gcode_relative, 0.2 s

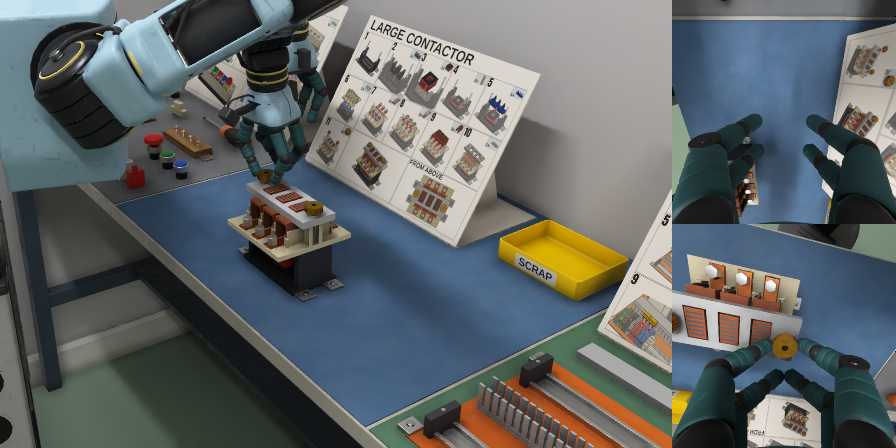R 342 -19 141, 8 4 -100, -48 88 0, 23, tips 18 -19 131, 19 21 131, -19 8 128, -19 -8 128. L 413 133 161, 0 0 -100, 96 28 0, 45, tips 19 31 131, 19 -30 131, -19 -30 131, -19 30 131. Base. Camera 9 -1178 681, 31 83 -47, 94 -34 3

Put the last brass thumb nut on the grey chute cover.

T1 G91 G1 X-5.8 Y4.9 Z-0.1 A0.0 B0.1 C25.1 S35.6
T1 M100 (thumb) 0.0 -4.4 0.0
T1 M100 (index) 0.0 4.8 0.2
T1 M100 (middle) 0.0 10.4 2.6
T1 M100 (ring) 0.0 -10.4 2.6
T2 G91 G1 X0.3 Y-0.1 Z-0.1 A0.0 B0.0 C0.0 S44.3
